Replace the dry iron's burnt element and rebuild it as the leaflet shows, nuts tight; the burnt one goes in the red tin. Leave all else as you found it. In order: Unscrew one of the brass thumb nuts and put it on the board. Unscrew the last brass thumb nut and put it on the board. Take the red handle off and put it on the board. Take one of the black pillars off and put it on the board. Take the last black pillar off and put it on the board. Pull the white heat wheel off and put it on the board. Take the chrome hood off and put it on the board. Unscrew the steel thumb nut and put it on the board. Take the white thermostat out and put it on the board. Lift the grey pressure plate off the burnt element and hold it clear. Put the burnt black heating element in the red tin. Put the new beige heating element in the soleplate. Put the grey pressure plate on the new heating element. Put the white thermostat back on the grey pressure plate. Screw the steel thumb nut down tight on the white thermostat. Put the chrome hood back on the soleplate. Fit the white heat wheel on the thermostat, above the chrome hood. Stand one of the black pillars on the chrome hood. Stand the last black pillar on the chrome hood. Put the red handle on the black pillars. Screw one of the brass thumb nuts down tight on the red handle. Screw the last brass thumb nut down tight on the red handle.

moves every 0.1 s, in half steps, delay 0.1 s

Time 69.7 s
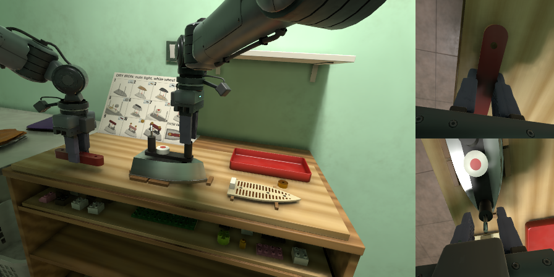C518 R493548388500600500524500597037e525475305 L417568391497600500523500597025e370467331

R500540502 L498526500
R498520500 L498514500
R500508500e492500499 L502506500
hold
hold
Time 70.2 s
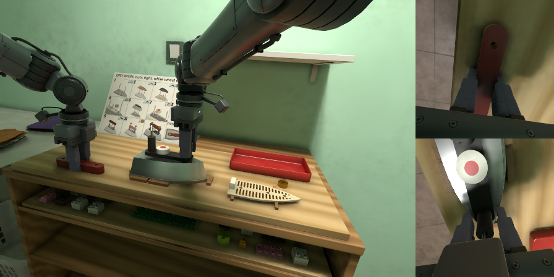C518 R493555388500600500524500597037e524475307 L416573391498600500523500597025e371468334

R502500498500500500463 L502502500500500502512
hold
hold
hold
hold
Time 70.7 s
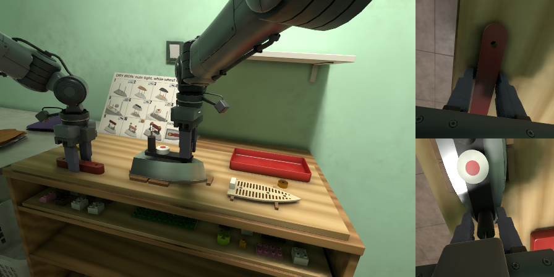C518 R493555388500600500524500597033e523475306 L417573391498600500523500597037e371468335

hold
L498500500
hold
R500496500 L500498500
R500484500 L500486500
R500472500 L500468500
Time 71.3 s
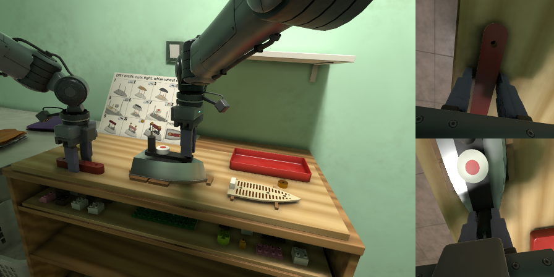C518 R493554388500600500524500597021e523475306 L417572391497600500523500597037e371468335

R500458500 L506446500
R500446500 L514430501
R500442502 L536426501
R500442500 L560430502500500498500
R500442502 L576438506
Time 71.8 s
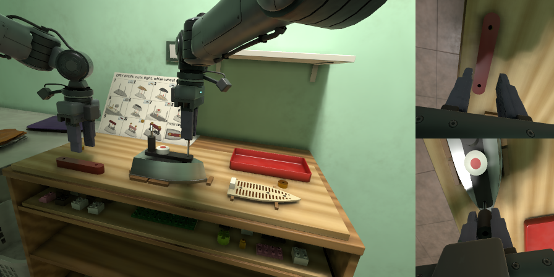C518 R493541388500600500524500597021e525475304 L422556391498600501523500597037e372468329

R502444500 L580444506
R508448503 L584446506
R520456505 L584448504498500500500
R539472513 L586452504
R557492518 L588458504500500498500
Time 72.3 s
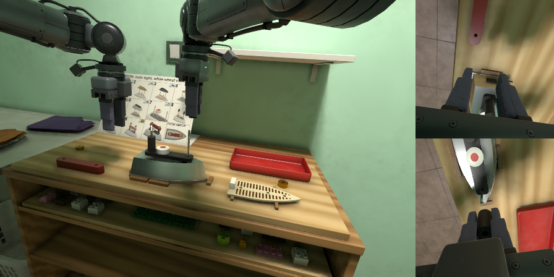C518 R496527389500600500524500597021e526475303 L445540393499600500523500597037e391473326

R563522519 L588468506
R561552518 L584480504
R555572516 L564490503
R545582515 L540496503
R537586511 L518500501
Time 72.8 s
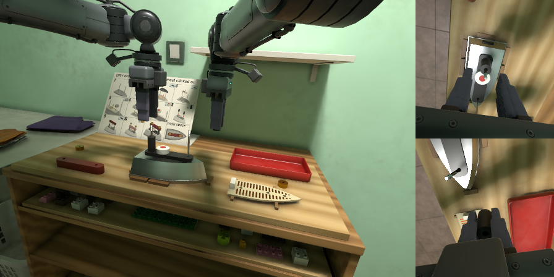C518 R512539394500600500524501597021e524475304 L465534394499600500523500597037e404475333

R533582510 L506500500498502498500
R524562508
R514538505 L500500500500500500500
R506518500
hold
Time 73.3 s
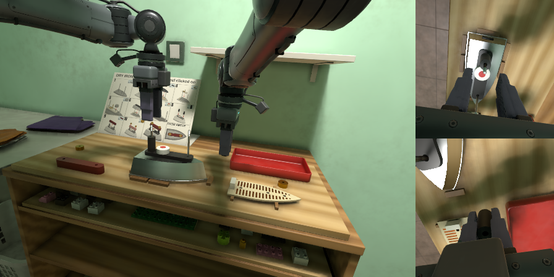C518 R519556396500600500524500597021e524475309 L467534394500600500524500597037e406475334

hold
hold
hold
R502510502 L498514500
R502524502 L498532500
R500542502e495500516 L498556502
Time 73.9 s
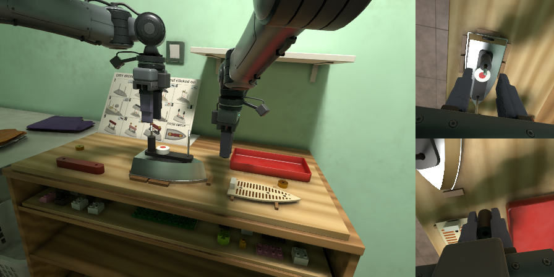C518 R519558396500600500524500597021e525475309 L467536394500600500524500597037e405475335

R498556500e494498522 L500576502
R498552500e496498522 L498574502
R502540500e499500518 L500560500
R502528498e499500512 L502540498
R500516500 L500522498
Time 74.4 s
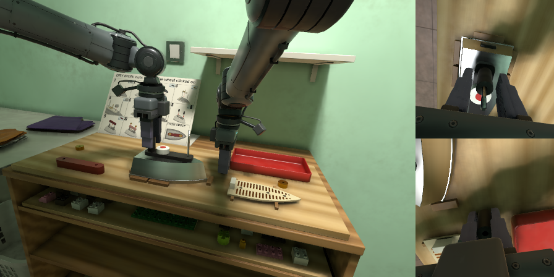C518 R519571396500600500524500597021e524475315 L467554394499600500524500597037e398474346

hold
hold
L500500500
R500500500500500500512 L500500500500500500463
R500500500
L500500500
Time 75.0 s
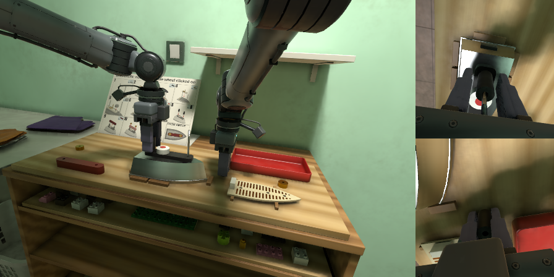C518 R519572396500600500524500597021e524475316 L467555394500600500524500597037e397474348

hold
hold
hold
hold
hold
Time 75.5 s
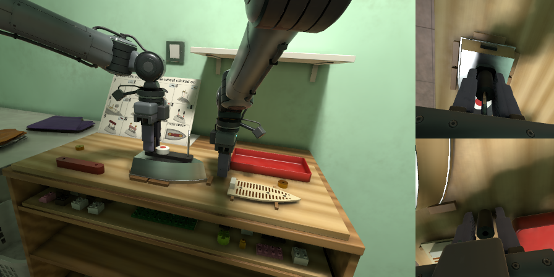C518 R519572396500600500524500597033e524475316 L467555394500600500524500597021e397474348

hold
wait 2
Re524500504
Re540498507
Re539498511
Re537496513
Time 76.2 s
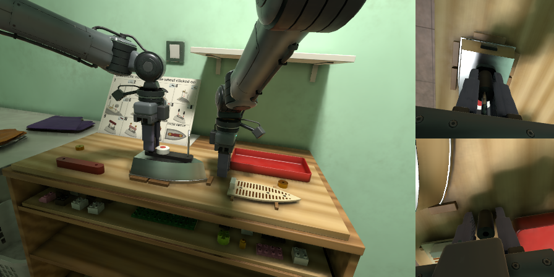C518 R519572396500600500524500597033e528474316 L467555394500600500524500597021e397474348

Re537494517
R502494500e531494512 L500494500
R502478500 L500478500
R498458500 L500462498
R496434498500500502500 L502448500
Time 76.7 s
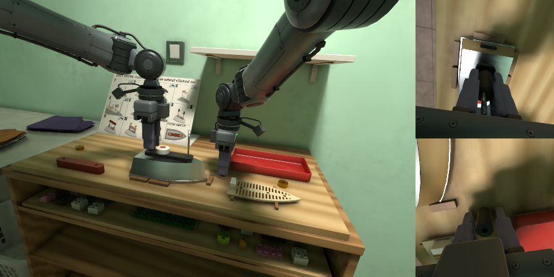C518 R519569396500600500524500597033e536473318 L467553394500600500524500597021e397474347

R492422495501500508500 L502440500
R485430491505500520500 L500436500
R477446486506498531500 L498436500
R475462484508500535500 L498438500
R477472484508500533511 L494442506
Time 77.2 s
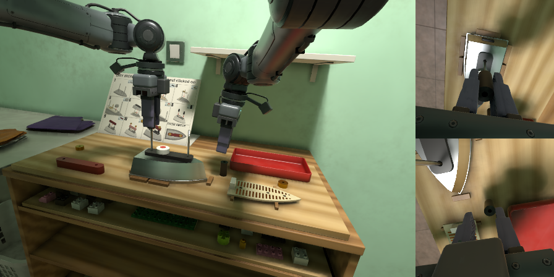C518 R516551394486599503523500597033e526475308 L467537394500600500524500597021e404475336

R481480485506500529500e431494513 L479454517
R485486489504500522500 L460474531
R490494495 L440500548
L426522557
R500500502500500500500 L423538561
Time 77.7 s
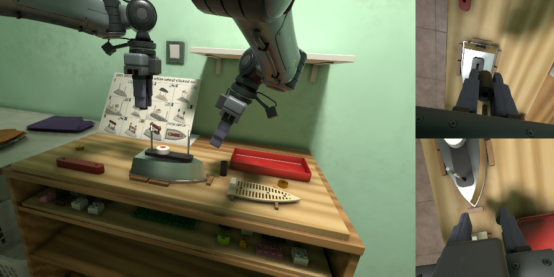C518 R511546391464593509524500597044e509474310 L458528401500600500524500597021e411474330

L426550559
R500500500 L426556557
L426556557
L426556557
L428556557
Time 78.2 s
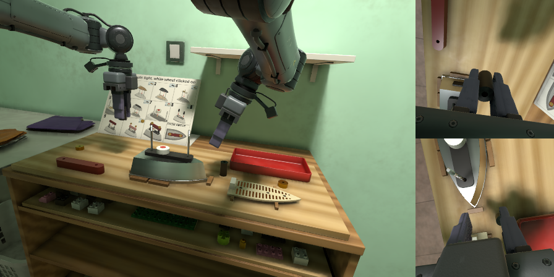C518 R511546391464593509524500597044e509474310 L437541417500600499524501597021e402475340

L430556555
L436550548
L453536535
L474522520
L489508507
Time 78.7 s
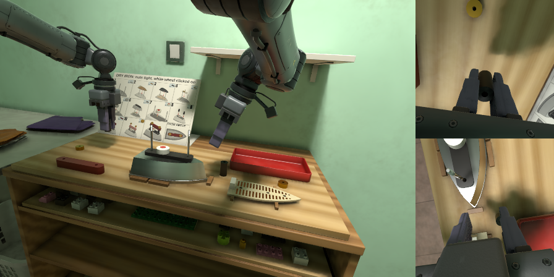C518 R511546391464593509524500597044e509474310 L420555430500600500524500597021e391472355

L498500502
hold
hold
L502518500
L502540500500500498500
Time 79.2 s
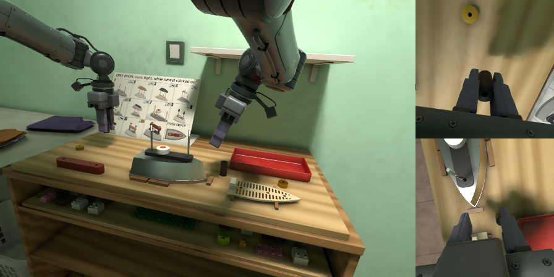C518 R511546391464593509524500597044e509474310 L419557431500600500524500597021e390472356

L502558500
L500566500
L500550502
L500528500502500500512
L498512500
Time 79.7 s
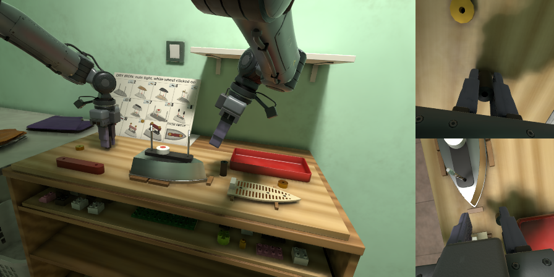C518 R511546391464593509524500597044e509474310 L419571432501600500524500597021e390470362

hold
hold
hold
hold
hold
Re520504503
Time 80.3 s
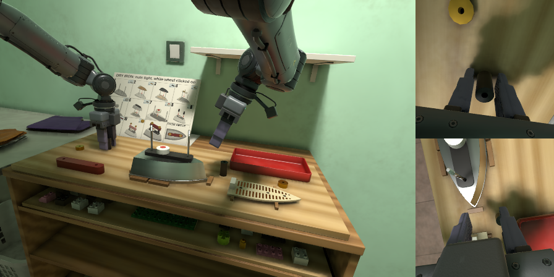C518 R511546391464593509524500597044e509474310 L419572432500600500524499597033e390470362

Re546506501
Re560506500
R500502500e564504501
R500502500500500502500e566502501
R500500500e570498501
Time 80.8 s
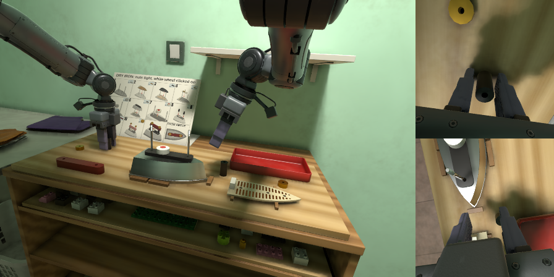C518 R511547391464593509524500597044e521475310 L419572432500600500524499597033e390470362

Re572494501
Re574492503
Re572488507
Re571484511
Re569482515
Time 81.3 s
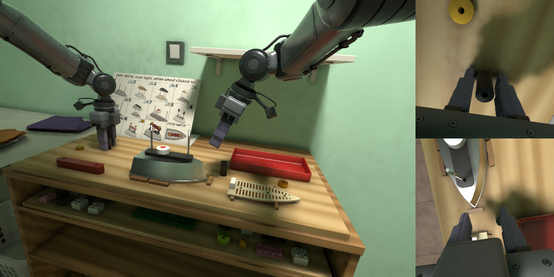C518 R511547391464593509524500597044e541473310 L419572432500600500524499597033e390470362

Re567480517
R492502499502500506500e553480512 L500488500
R478504496503500516500e526490500 L500472500
R464508493506500527500e501500488 L502450498
R454510493508500533500 L504426496e509510465
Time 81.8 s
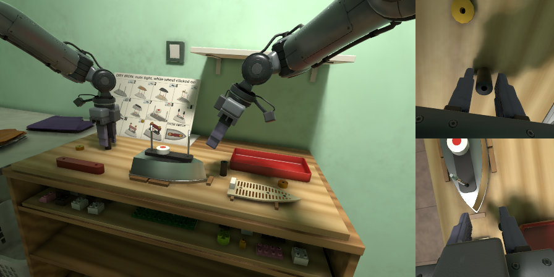C518 R508547391456589510524500597044e556469313 L419568432500600500524499597033e389470361

R452512493508500535500 L519420485
R452510493510500535500 L540428471498500500519
R450510492510500535500 L561440458
R450510494508500533500 L576450449
R452510503506500527500 L582456444
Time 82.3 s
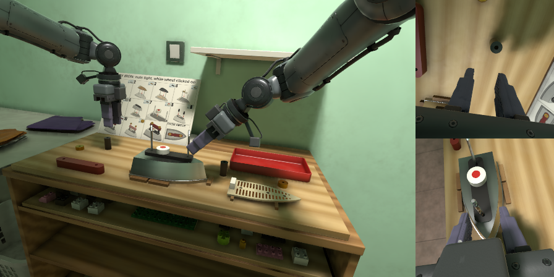C518 R493551389428567517523500597044e550471311 L431547423500600500524500597044e397474346

R454512505505500518500 L584460442
R457512507503500514500 L584460442
R468510506501500508500 L582460442
R482506505502500504500 L582466444
R492502501 L584476442
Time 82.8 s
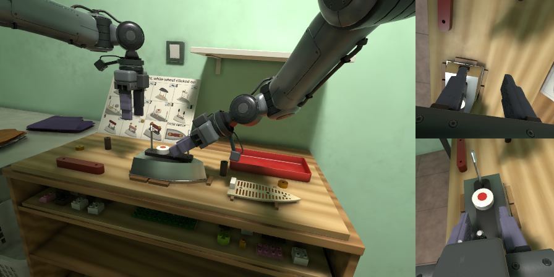C518 R484553390421558519523500597044e545472316 L452537408500600500524500597052e404475337

L587486440
L586494442500500500500
L570498451
L549500465
L525500482
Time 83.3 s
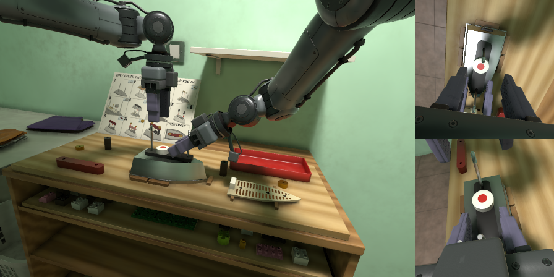C518 R483553390420557519523500597044e544472316 L473534393500600500524500597052e407475337

hold
hold
L500500500
hold
R502504500 L500510500
R502510500 L500524500
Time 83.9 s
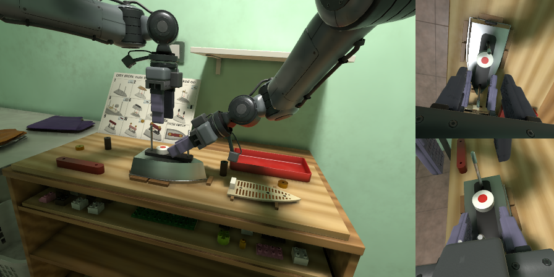C518 R483553390420557519523500597044e544472316 L475534392500600500524500597052e407475337

R500514500 L502546500
R500516500 L502570500
R500514498 L498578502
R500514494 L498570502
R503518490 L500550500
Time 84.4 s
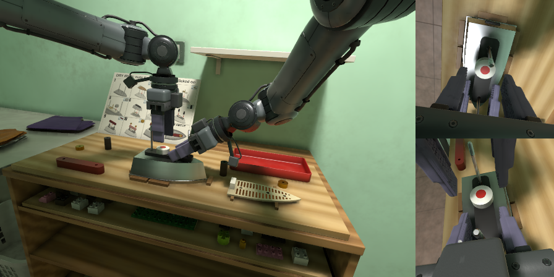C518 R483556390420557519523500597044e544472319 L475548392500600500524500597052e403474346

R505522486 L500530498
R503524486 L500514496
hold
hold
L500498498500500500460
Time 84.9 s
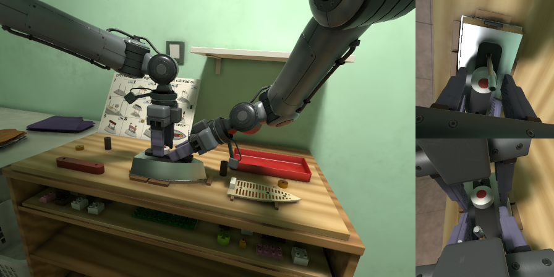C518 R483556390419555520523500597044e544472319 L475556392500600500524500597052e402474350

L498500498500500500460
L500500498500500500460
hold
L500500496500500500460
L500498500500500500465
hold
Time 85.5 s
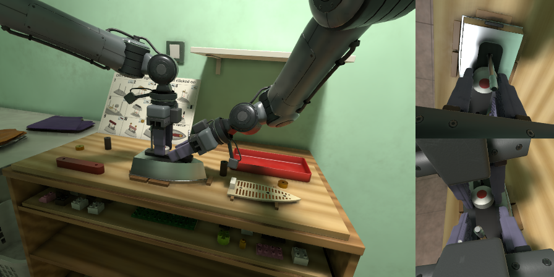C518 R483556390419555520523500597044e544472319 L475556392500600500524500597035e402474350

L500494500
L500490500
L500484500
L500478500
L500484498
L498490496
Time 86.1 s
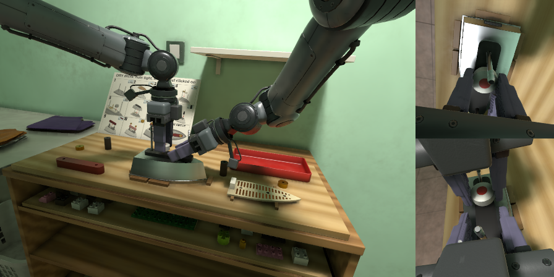C518 R483556390419555520523500597044e544472319 L476554392500600500524500597035e402474349

L498488494
L498488496
L498490498
L498490498
hold
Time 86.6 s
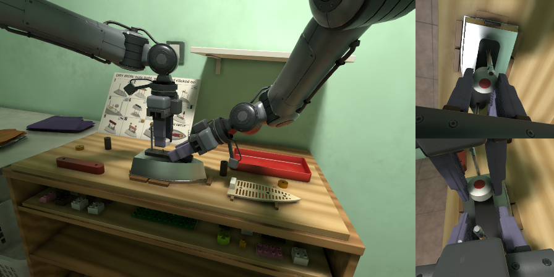C518 R483556390419555519523500597044e544472319 L475550392500600500524500597035e402474347

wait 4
L498502496
hold
hold
L498498496
L498486496
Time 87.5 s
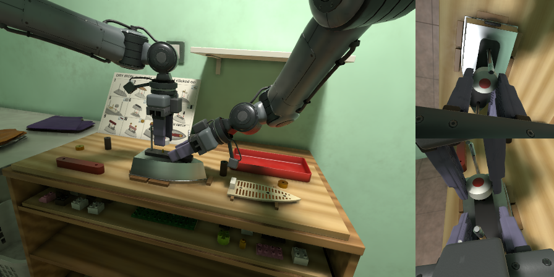C518 R483556390419555520523500597044e544472319 L475550392500600500524500597035e402474347

L498470498
L500454498
L500444498
L500442496
L498444498
